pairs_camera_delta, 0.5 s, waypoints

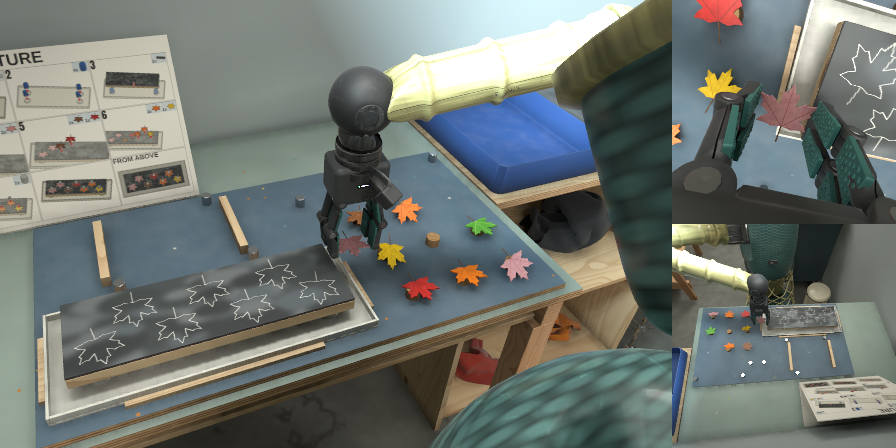R 22 18 866, -5 75 66, -94 19 -28, 53. Camera 649, 4 -78 -62

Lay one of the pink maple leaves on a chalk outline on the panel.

position x=-170 y=+54 z=-85 rotation rx=-1.4 ry=-6.1 rz=-4.9 grip=-5
